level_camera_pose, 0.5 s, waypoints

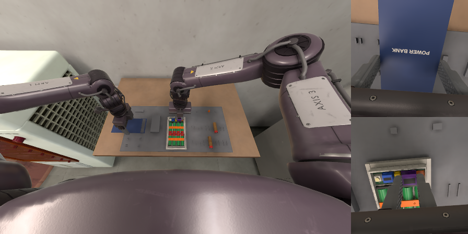R 23 577 353, 0 100 0, 100 0 -1, 21. L -249 559 297, 0 100 0, 2 0 100, 87. Base. Head 0 58. Camera 627, 0 85 53, 100 0 0
R506644338500600500600500499021 L438640324500600500502500600087 B500500500 E500500

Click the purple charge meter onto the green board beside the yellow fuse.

R506646338500600500600500499017 L438640324500600500502500600084
